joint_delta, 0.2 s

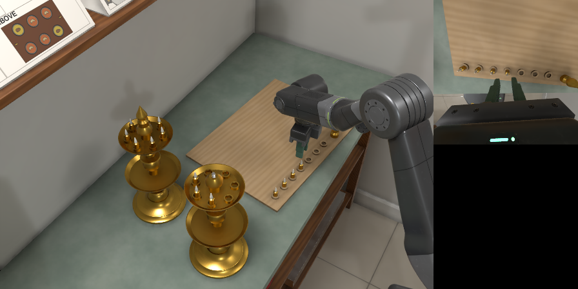R joints 40 47 69 0 64 -30, 468 -422 899, 0 0 -100, -17 -99 0, 25. Torso joints 411. Base. Camera 346 550 1912, 26 -65 -72, -94 -34 -4

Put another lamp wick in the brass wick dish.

R506513503500485501500 B500500500
